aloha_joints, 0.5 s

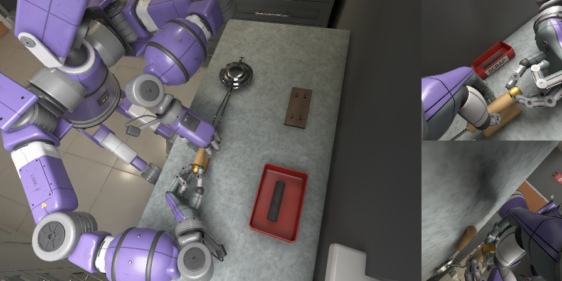R joints 113 34 -81 61 153 -110 152, 498 -74 65, -22 97 -1, -89 -21 -41, 13, tips 14 31 124, 24 58 126, 6 59 125, -10 42 56. L joints 141 20 -93 117 69 -94 104, 487 -17 71, 0 -1 -100, -99 -14 0, 18, tips 15 -28 124, 21 -62 126, 4 -61 125, -12 -60 122. Torso joints 292. Base. Camera 714 -173 633, -35 30 -89, 84 52 -16
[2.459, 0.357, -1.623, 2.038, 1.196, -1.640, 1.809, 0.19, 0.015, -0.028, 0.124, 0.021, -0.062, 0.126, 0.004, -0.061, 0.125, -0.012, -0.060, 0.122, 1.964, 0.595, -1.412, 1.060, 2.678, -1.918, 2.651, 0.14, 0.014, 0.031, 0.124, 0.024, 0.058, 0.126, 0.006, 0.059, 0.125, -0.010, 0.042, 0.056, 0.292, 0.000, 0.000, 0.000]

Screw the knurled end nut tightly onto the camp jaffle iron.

[2.459, 0.358, -1.623, 2.040, 1.197, -1.640, 1.810, 0.04, 0.016, -0.042, 0.120, 0.021, -0.054, 0.123, 0.005, -0.057, 0.124, -0.013, -0.058, 0.121, 1.974, 0.746, -1.362, 1.334, 2.480, -1.655, 2.322, 0.22, 0.014, 0.025, 0.124, 0.025, 0.064, 0.126, 0.005, 0.064, 0.125, -0.010, 0.042, 0.057, 0.292, 0.000, 0.000, 0.000]
